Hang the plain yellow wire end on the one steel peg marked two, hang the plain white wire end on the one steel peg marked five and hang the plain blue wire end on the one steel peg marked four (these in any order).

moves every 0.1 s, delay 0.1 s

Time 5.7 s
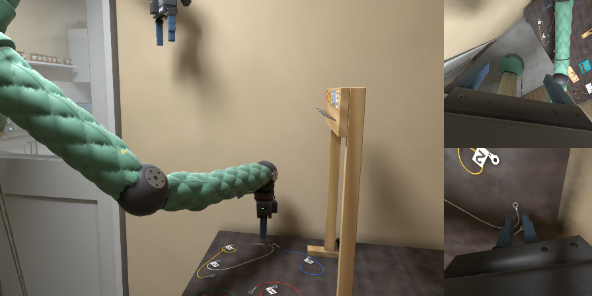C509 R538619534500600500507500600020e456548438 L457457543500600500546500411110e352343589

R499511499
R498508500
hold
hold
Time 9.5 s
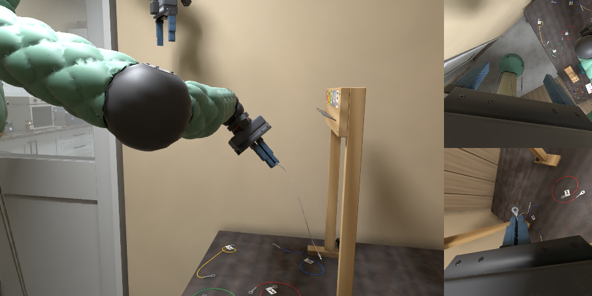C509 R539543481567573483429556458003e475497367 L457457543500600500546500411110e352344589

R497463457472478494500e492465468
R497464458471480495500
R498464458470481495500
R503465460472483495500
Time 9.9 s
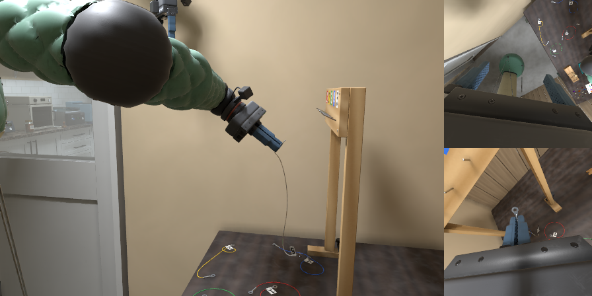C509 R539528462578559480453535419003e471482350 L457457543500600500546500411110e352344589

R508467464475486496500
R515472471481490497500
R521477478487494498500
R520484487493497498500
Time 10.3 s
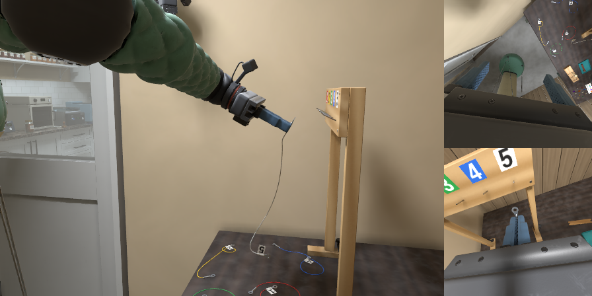C509 R543515446586546478473504404003e464472337 L457457543500600500546500411110e352344589

R515490494497499499500
R507494499
R501496500
hold
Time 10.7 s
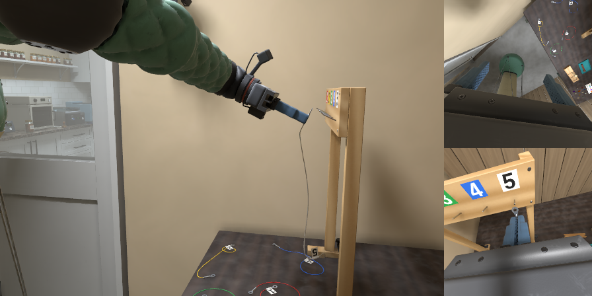C509 R550510442587544477476498403003e463470336 L457457543500600500546500411110e352344589

hold
hold
hold
hold
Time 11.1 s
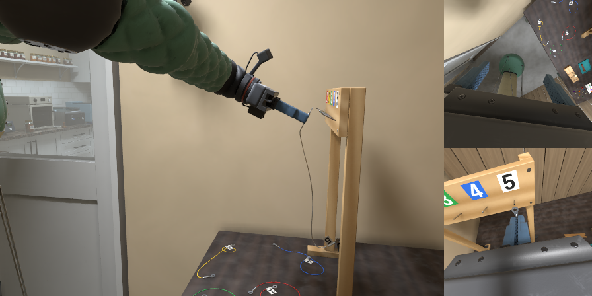C509 R550510442587544478476498403003e462470336 L457457543500600500546500411110e352344589

R498499503
hold
hold
hold
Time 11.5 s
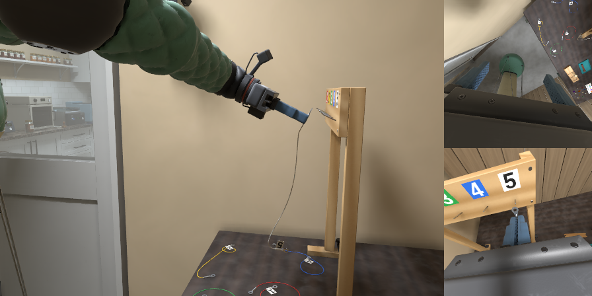C509 R550511443587544478476498403003e463470336 L457457543500600500546500411110e352344589

R498497500
hold
hold
hold
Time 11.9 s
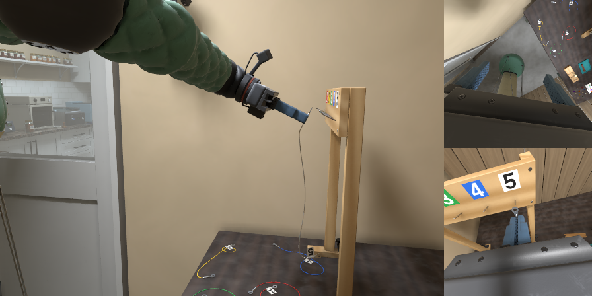C509 R550510443587544478476498403003e463470336 L457457543500600500546500411110e352344589

R504500499500499499500
R510502498500499498500
R511503497
R509503498
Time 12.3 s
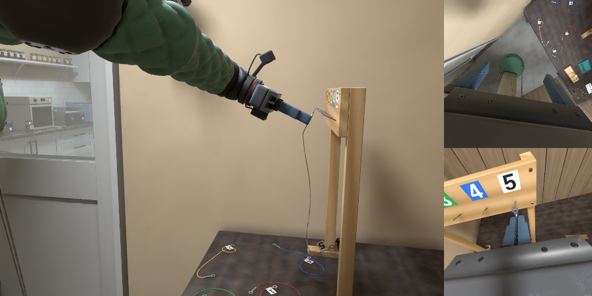C509 R552511442588543478477499403003e463471336 L457457543500600500546500411110e352344589

R508502498e504501505
R508502498e504499504
R508502498
R508503499
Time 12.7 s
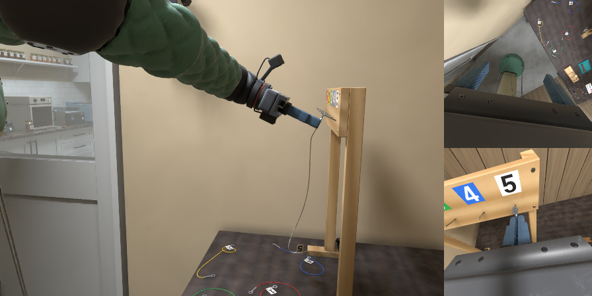C509 R557513441588542478477499403003e463470336 L457457543500600500546500411110e352344589

R506502499
R506502498
R503500499
hold
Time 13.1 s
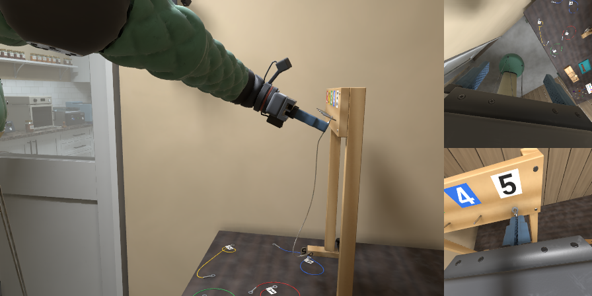C509 R561515440588542478477499403003e464471337 L457457543500600500546500411110e352344589

hold
hold
hold
hold
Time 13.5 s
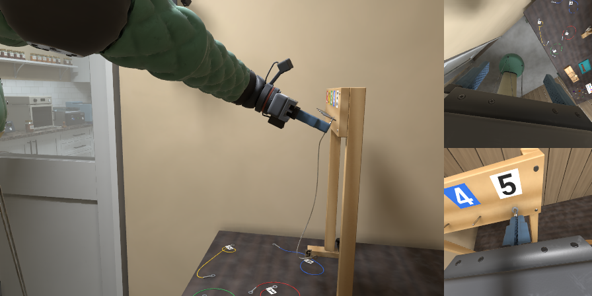C509 R561515440588542478477499403003e464471337 L457457543500600500546500411110e352344589

R498498500
hold
hold
hold
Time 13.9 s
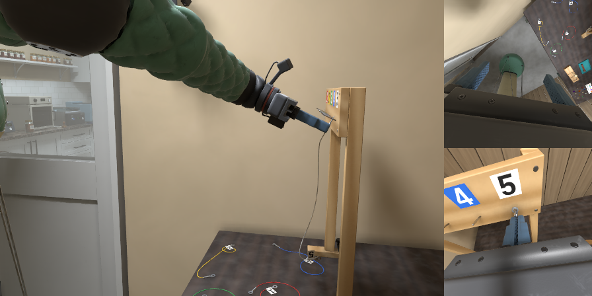C509 R561515440588542478477499403003e464471337 L457457543500600500546500411110e352344589

hold
R498497501500500499517
hold
hold
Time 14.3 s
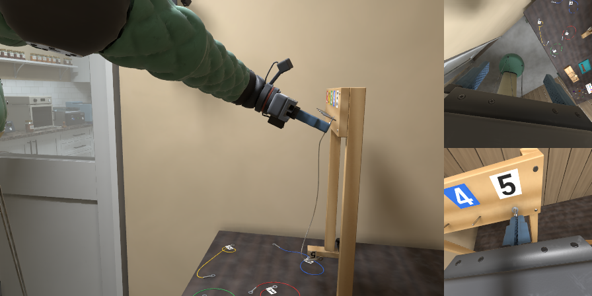C509 R561515440588542478477499403003e464471337 L457457543500600500546500411110e352344589

hold
hold
R492495502
R483491503
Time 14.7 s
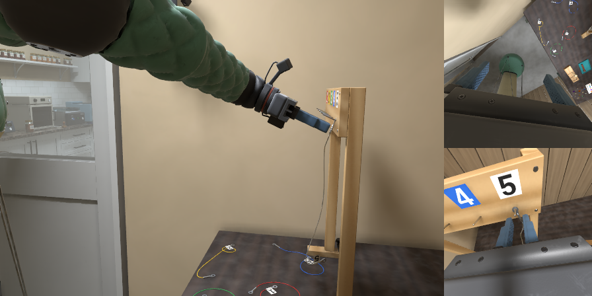C509 R561515440588542478477499403020e464471337 L457457543500600500546500411110e352344589

R476487505
R472485506
R475487506
R481491504
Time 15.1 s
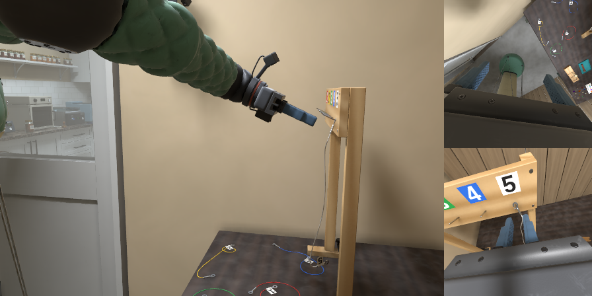C509 R553511442588542479477499403020e462470335 L457457543500600500546500411110e352344589

R490495502
hold
R498498501
R498498501
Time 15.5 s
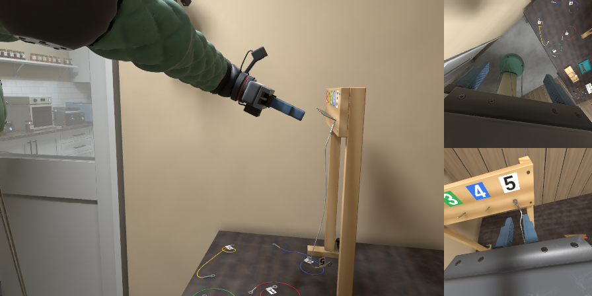C509 R548509443588542478477499403020e462470335 L457457543500600500546500411110e352344589

hold
hold
hold
hold
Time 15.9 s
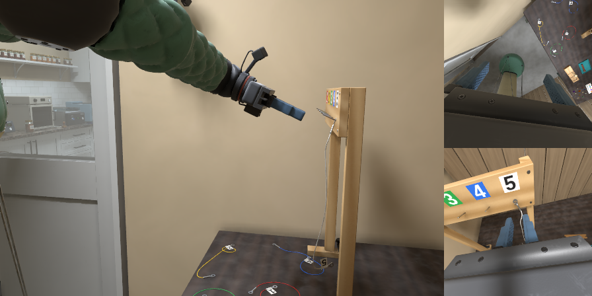C509 R548509443588542478477499403020e462470335 L457457543500600500546500411110e352344589

R499508508509504501500
R500518516520509502500
R500526523527514502500
R500531526531517502500e516521527
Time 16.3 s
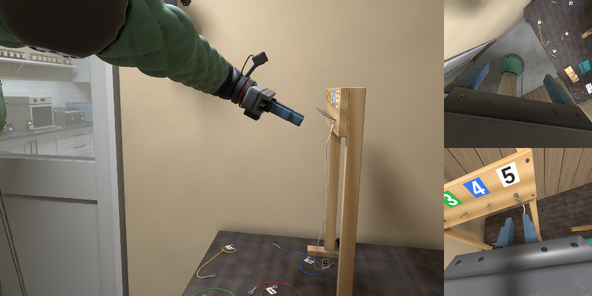C509 R548513446586546479471512405020e464472338 L457457543500600500546500411110e352344589

R500534530534520502500 L498499501
R500533529534522503500
R498535530534524503500
R498534529532525503500
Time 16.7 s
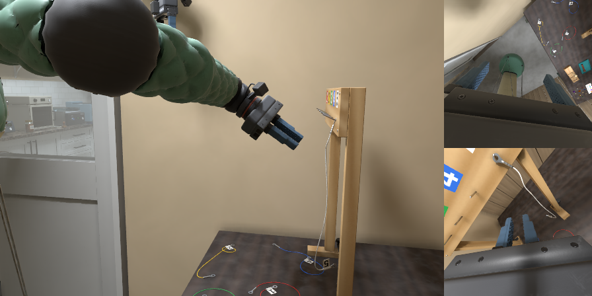C509 R549528458578559481445551434020e469482348 L457457543500600500546500411110e352344589

R499534529531525503500
R500534530530527504500
R499534530529528504500e506534534
R499533529528529504500
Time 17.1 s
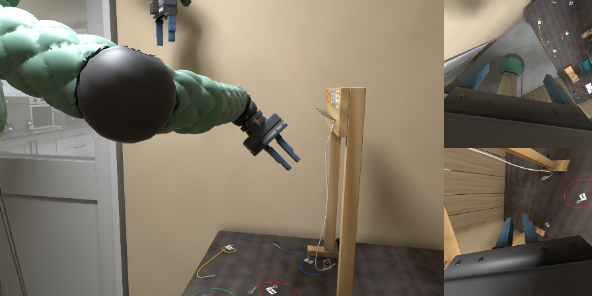C509 R549544471567572483426567489020e472497360 L457457543500600500546500411110e352344589

R499534529526530504500
R499534529525531505500
R499533530524532505500
R499534530523533505500
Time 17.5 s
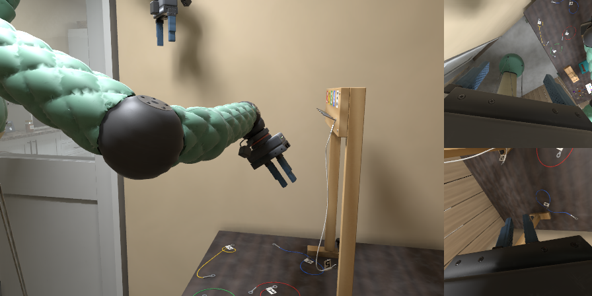C509 R550559483555582486430554547020e472512373 L457457543500600500546500411110e352344589

R498534530522534505500e494536543
R499533529520535506500e493533544
R499532529518535506500e492532546
R498533530517535506500
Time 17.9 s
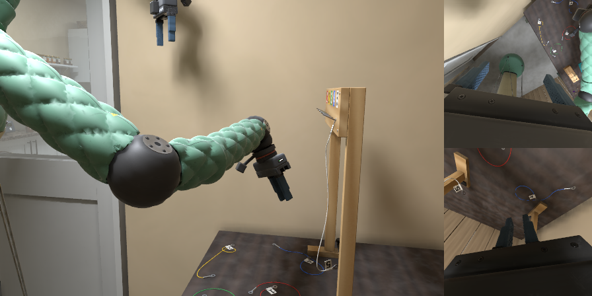C509 R550574496541591490463527589020e469527389 L457457543500600500546500411110e352344589

R499533530516536506500
R499532529514537507500
R498532529512537508500
R498533530511538508500e490516557
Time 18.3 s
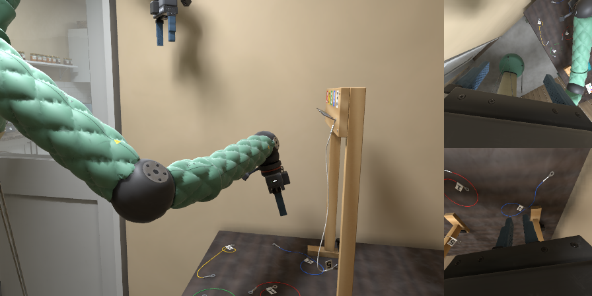C509 R550590509526596494515503599020e463540408 L457457543500600500546500411110e352344589

R499532529509538508500e492510557
R499531529508538508500e492506558
R499528527506534507500e494501555
R499522522504529506500
